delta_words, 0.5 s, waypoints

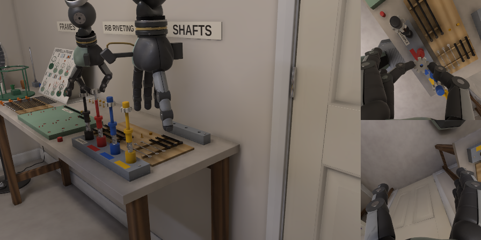R -55 191 633, 0 100 0, -33 0 94, 126, tips 0 -75 145, 23 74 147, 0 74 147, -23 74 147. L -285 230 1046, -3 97 25, 100 0 9, 25, tips 0 24 144, 23 -79 145, 0 -19 146, -23 -77 145. Base. Camera 465, -1 32 95, 100 4 0

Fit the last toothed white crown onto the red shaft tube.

R right 0 tipaway 0 L left 4 down 6 away 7 close 15t500489496i500500500m500517494r500499500 B500500500
